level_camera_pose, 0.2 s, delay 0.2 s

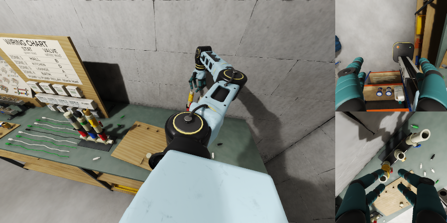R 198 402 665, 1 100 0, 58 0 -82, 27, tips 18 -22 131, 19 22 131, -19 22 131, -19 -22 131. L -298 269 -272, 1 100 -1, 27 0 96, 112, tips 19 66 131, 19 -66 131, -19 -66 131, -19 66 131. Base. Head -74 43. Camera 714, 0 68 73, 100 -1 0
R550601416501600500558500418027t500500500i500500500m500500500r500500500 L425567182501600499527500596112t500500500i500500500m500500500r500500500 B500500500 E500500

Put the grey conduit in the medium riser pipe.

R552600415500600501558501418027 L428567181500600500527500596112 B415541456 E501500
